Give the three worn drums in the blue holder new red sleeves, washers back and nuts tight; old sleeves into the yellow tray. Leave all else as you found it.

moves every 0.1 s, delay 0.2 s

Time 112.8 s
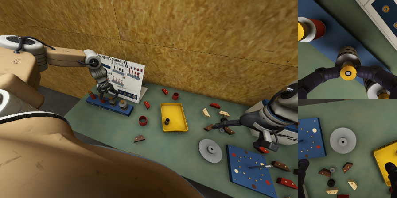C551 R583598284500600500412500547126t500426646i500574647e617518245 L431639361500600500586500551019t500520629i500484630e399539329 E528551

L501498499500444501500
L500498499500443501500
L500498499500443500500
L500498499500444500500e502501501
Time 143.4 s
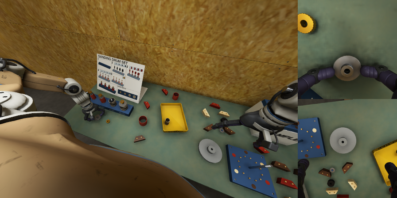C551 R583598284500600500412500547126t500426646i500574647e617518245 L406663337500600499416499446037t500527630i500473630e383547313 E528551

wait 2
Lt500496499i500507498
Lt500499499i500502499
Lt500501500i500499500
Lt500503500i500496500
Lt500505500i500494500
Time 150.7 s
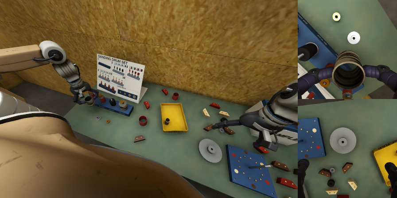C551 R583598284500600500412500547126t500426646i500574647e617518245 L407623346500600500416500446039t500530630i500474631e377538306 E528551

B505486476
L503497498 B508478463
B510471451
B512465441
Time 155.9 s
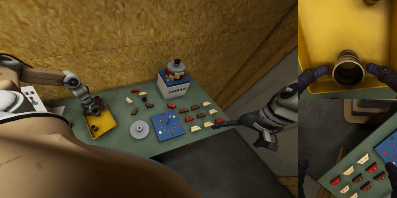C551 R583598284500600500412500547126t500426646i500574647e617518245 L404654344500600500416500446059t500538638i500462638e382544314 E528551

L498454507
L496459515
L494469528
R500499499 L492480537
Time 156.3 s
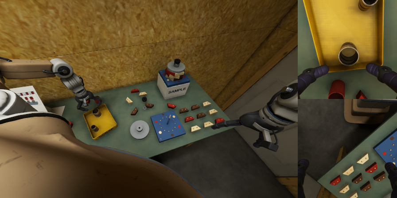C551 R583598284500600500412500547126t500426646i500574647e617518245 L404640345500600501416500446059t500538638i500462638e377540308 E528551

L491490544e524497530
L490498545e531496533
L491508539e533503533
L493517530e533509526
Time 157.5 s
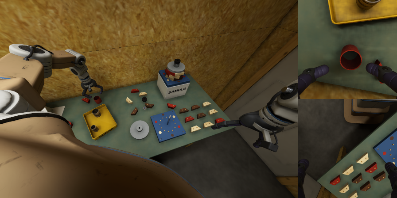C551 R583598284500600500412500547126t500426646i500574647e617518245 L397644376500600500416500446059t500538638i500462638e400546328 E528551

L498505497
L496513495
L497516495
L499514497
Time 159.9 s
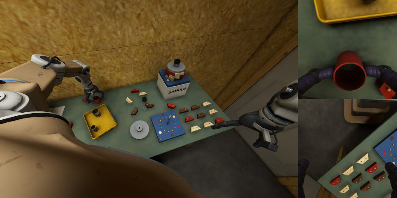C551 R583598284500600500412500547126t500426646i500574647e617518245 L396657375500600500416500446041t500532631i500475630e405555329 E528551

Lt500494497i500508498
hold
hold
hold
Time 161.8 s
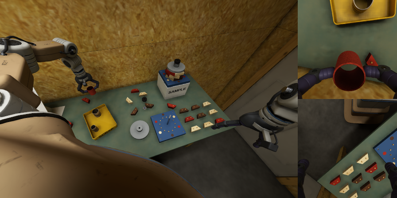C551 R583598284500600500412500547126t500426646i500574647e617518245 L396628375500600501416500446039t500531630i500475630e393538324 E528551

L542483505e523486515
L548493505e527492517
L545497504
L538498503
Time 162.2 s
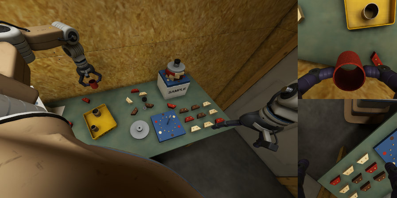C551 R583598284500600500412500547126t500426646i500574647e617518245 L408615377500600500416500446039t500531630i500475630e397530327 E528551

L528498502
L518499500e515496507
L509498499
hold
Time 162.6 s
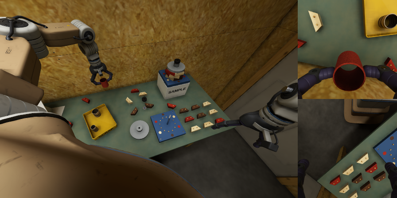C551 R583598284500600500412500547126t500426646i500574647e616518245 L424615379499600500416499446039t500531630i500475630e405529332 E528551

L501498499
hold
hold
B500501505
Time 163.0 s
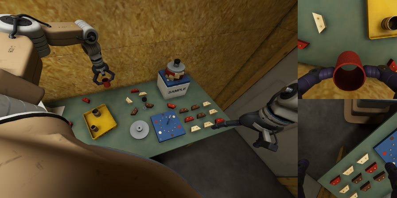C551 R583598284500600500412500547126t500426646i500574647e617518245 L427615379500600500416500446039t500531630i500475630e407528332 E528551

B499504516
B498508528
L498499498 B497512539
B497514550
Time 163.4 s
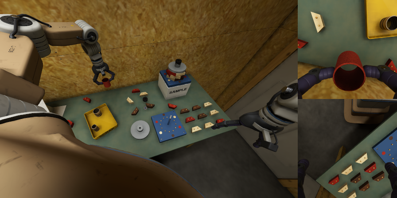C551 R583598284500600500412500547126t500426646i500574647e616518245 L426615379499600500416500446039t500531630i500475630e406528332 E528551

B496516559
B495519565
B494521573
B494521575
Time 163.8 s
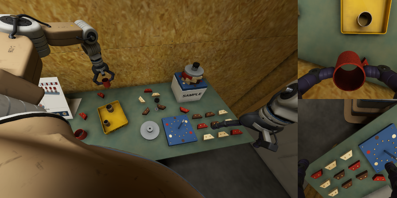C551 R583598284500600500412500547126t500426646i500574647e616518245 L427615379500600500416500446039t500531630i500475630e407528332 E528551

B494522578
B493523579
B493523579
B494521574
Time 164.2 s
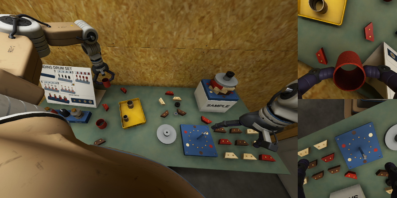C551 R583598284500600500412500547126t500426646i500574647e617518245 L427615379500600500416500446039t500531630i500475630e407528332 E528551

B495519569
B495518563
B496515553
B497513546
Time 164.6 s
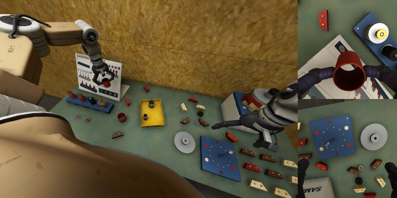C551 R583598284500600500412500547126t500426646i500574647e617518244 L427615379500600500416500446039t500531630i500475630e407528332 E528551

B498510534
B498507523
B499503510
hold
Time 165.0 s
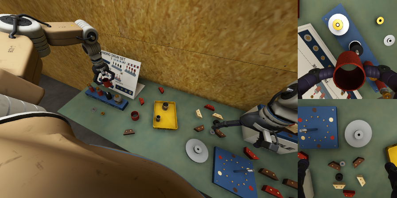C551 R584598284500600500412500547126t500426646i500574647e617518244 L427615379500600500416500446039t500531630i500475630e407528332 E528551

hold
hold
hold
L497508497
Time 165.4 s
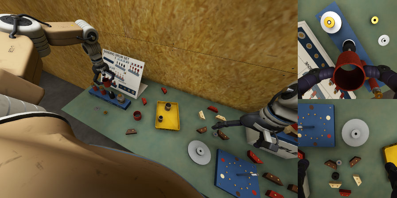C551 R584598284500600500412500547126t500426646i500574647e617518245 L427615379500600500416500446039t500531630i500475630e407528332 E528551

L497516496
L498520496
L500519498
L501519498
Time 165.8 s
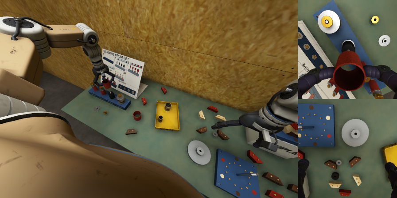C551 R583598284500600500412500547126t500426646i500574647e617518245 L426618379500600500416500446039t500531630i500475630e407530332 E528551

L501519498
L500518498
L500518498
L500514498
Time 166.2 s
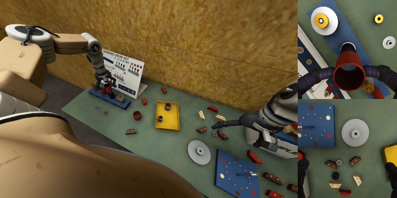C551 R583598284500600500412500547126t500426646i500574647e617518245 L426628379500600500416499446039t500531630i500475630e408535333 E528551

L500509498
L501505498
L501505498
L500508498
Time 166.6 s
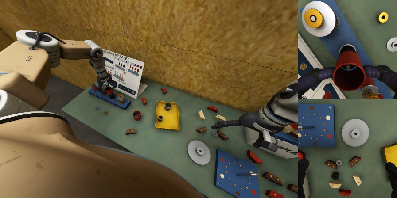C551 R583598284500600500412500547126t500426646i500574647e617518245 L426635379500600500416500446039t500531630i500475630e409539334 E528551

L500512498
L500516498
L500518498
L500516498
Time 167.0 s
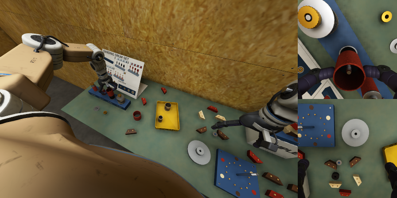C551 R583598284500600500412500547126t500426646i500574647e617518245 L426639379500600500416500446039t500531630i500475630e410541334 E528551

L500513498
L500507498
hold
hold
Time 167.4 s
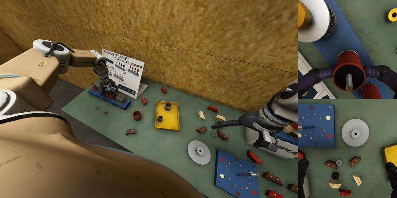C551 R583598284500600500412500547126t500426646i500574647e617518245 L426647379500600500416500446039t500530630i500475630e413546335 E528551

hold
Lt500498499i500504499
Lt500501500i500501500
Lt500502500i500498500
Lt500504501i500496500
Lt500506506i500488508
Lt500507509i500487509
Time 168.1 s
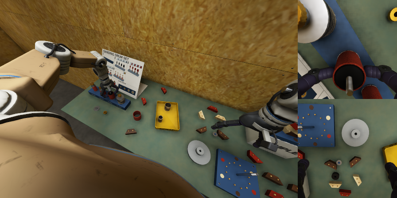C551 R583598284500600500412500547126t500426646i500574647e616518245 L426648379500600500416500446042t500532630i500474630e413546335 E528551

Lt500503506i500492506
Li500498501
Li500501500
hold
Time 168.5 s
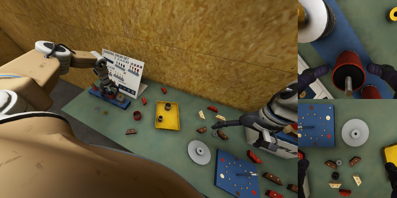C551 R583598284500600500412500547126t500426646i500574647e617518245 L426648379500600500416500446061t500539638i500461638e413546335 E528551

L501492498t500495495i500506493
L501481498t500495492
L500470498t500496495i500502498
L499463498t500499501i500502501e494478498
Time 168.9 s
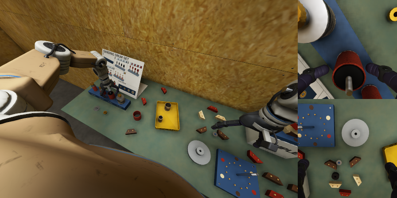C551 R583598284500600500412500547126t500426646i500574647e617518245 L426647379500600500416500446056t500537637i500464637e413546334 E528551

L496465495t500502502i500501498
L490474490t500499500i500500499
L480484484t500499501i500504498
L470493477t500500499i500500499
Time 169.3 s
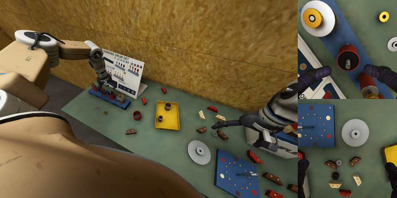C551 R583598284500600500412500547126t500426646i500574647e617518245 L425634378500600501416500446049t500534633i500468633e407537333 E528551

R500499498 L462498472t500500499i500501499
L458499469t500496496i500504498
L462503470t500500499i500498500
L467511474t500501499
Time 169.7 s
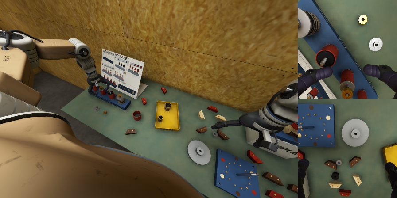C551 R583598284500600500412500547126t500426646i500574647e617518245 L415630371500600500416500446047t500533633i500469631e394535325 E528551

L474523480
L484534488i500499500
L492539493
L498539496
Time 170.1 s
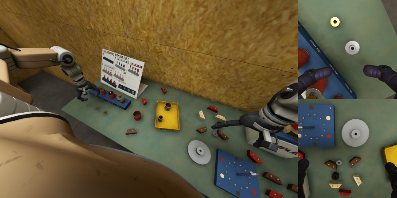C551 R583598284500600500412500547126t500426646i500574647e617518245 L399636360500600500416500446048t500533631i500468631e384538316 E528551

L501531498
L501521498
L500512498
hold
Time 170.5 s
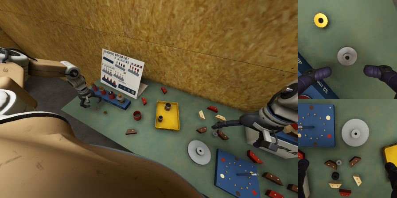C551 R583598284500600500412500547126t500426646i500574647e617518245 L397652358500600499416499446048t500533630i500468631e388543319 E528551

hold
L501498499
hold
hold
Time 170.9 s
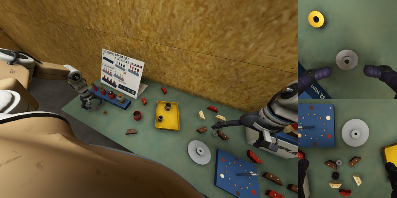C551 R583598284500600500412500547126t500426646i500574647e617518245 L396656358500600500416500446048t500533630i500468631e389545320 E528551

hold
L499498499
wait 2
L500498498
hold
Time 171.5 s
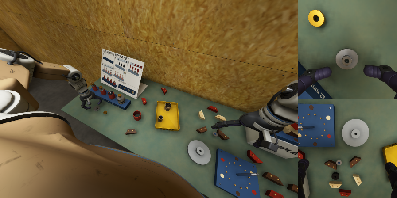C551 R583598284500600500412500547126t500426646i500574647e617518245 L396656358500600500416500446048t500533630i500468631e389545320 E528551

L500499498
L501505498
L501512498
L501514499
L501513499
L501510498
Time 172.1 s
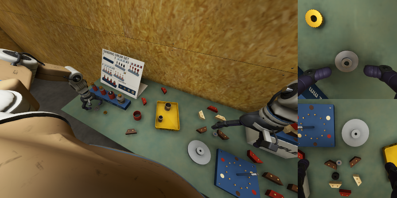C551 R583598284500600500412500547126t500426646i500574647e617518245 L396659358500600500416500446048t500533630i500468631e390547321 E528551

L500507498
L500503499
hold
hold
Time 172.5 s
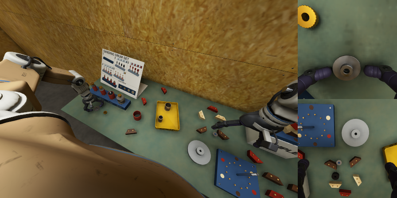C551 R583598284500600500412500547126t500426646i500574647e617518245 L396664358500600500416500446048t500533630i500468630e393550322 E528551

Lt500495500i500505501
hold
hold
L500500497500500500500t500494500i500505500
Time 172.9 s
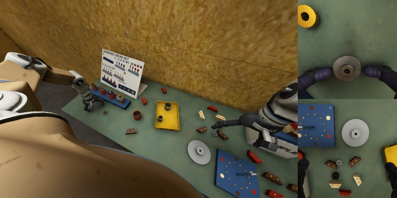C551 R583598284500600500412500547126t500426646i500574647e617518245 L396664358500600500416500446044t500531630i500470630e393550323 E528551

Li500500501
Lt500499500i500502500
L500500498t500498499i500506498
Li500507498
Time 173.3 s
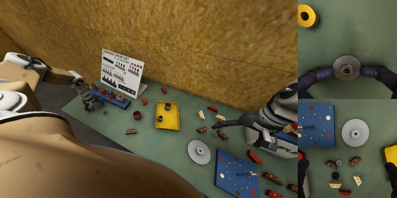C551 R583598284500600500412500547126t500426646i500574647e617518245 L396664358500600500416500446039t500527630i500471630e392550322 E528551

hold
Li500506499
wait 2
L500498498
L500497498
L500496498
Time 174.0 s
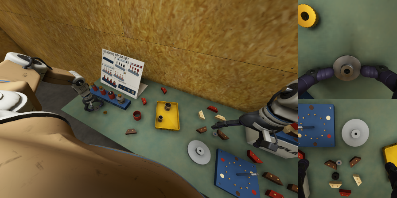C551 R583598284500600500412500547126t500426646i500574647e617518245 L396664358500600500416500446039t500528630i500472630e393550323 E528551

L500495498t500496498i500506498
L500494498
L501492499t500494498i500508498
L501486499
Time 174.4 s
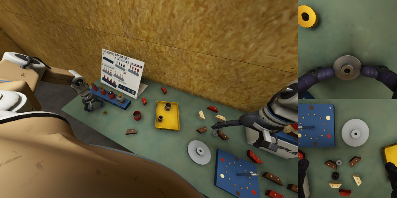C551 R583598284500600500412500547126t500426646i500574647e617518245 L396663358500600500416500446038t500528630i500473630e392550322 E528551

L501478498
L500466498i500509497
L500456499
L501451499
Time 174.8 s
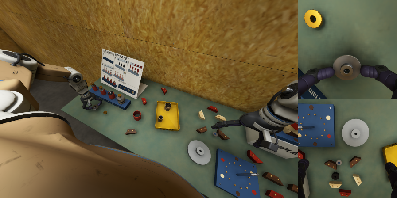C551 R583598284500600500412500547126t500426646i500574647e617518245 L396658358500600500416500446038t500527630i500472631e389547320 E528551

L502448500
L507449504
L514453509
L524463516
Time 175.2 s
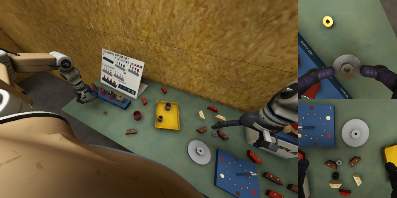C551 R583598284500600500412500547126t500426646i500574647e617518245 L397636359500600501416501446038t500527630i500473631e382540314 E528551

L533475523
L539486527
L541493529e539492534
L535498524e538492528
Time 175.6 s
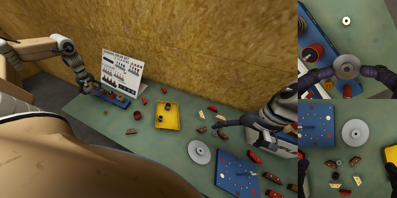C551 R583598284500600500412500547126t500426646i500574647e617518245 L408623367500600500416500446037t500527630i500473631e387536319 E528551

L530497521
L522497515
L514498509
L508498504
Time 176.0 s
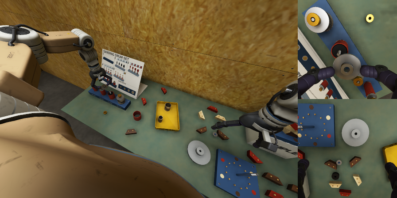C551 R583599284500600500412500547126t500426646i500574647e617518245 L422622377500600500416500446037t500527630i500473631e402534330 E528551

hold
hold
hold
hold
L501507497498500498500
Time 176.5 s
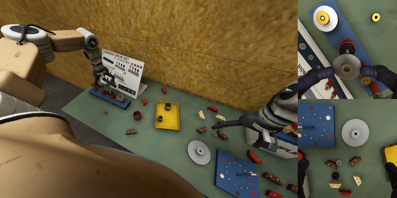C551 R583599284500600500412500547126t500426646i500574647e617518245 L425622380500600500416500446037t500527630i500473631e406534332 E528551

L501515495496500496500
L501518496497500496500
L500517497
L500515498500500500500
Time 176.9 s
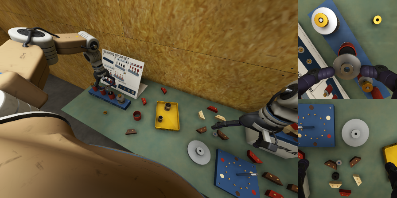C551 R583599284500600500412500547126t500426646i500574647e617518245 L425626379503600497416501446037t500527630i500473631e408536333 E528551

L501514498
L501509498
L500506498
L500504498
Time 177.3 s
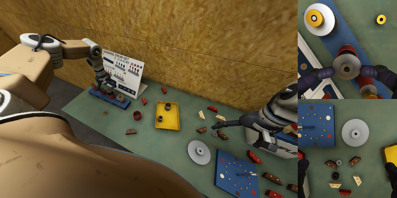C551 R583599284500600500412500547126t500426646i500574647e617518245 L425634379504600495416501446037t500527630i500473631e410540334 E528551

L500503498
L500502498
hold
hold
